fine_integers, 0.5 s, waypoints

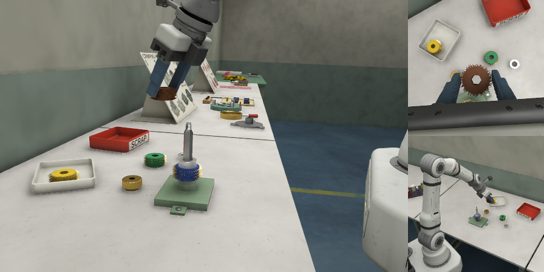R 553 104 189, 47 -3 -88, -8 -100 -1, 52. Camera 196 607 254, 45 -86 -25, -88 -47 4
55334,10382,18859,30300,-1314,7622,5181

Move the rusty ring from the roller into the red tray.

72423,1686,14769,29619,-3884,7598,4182
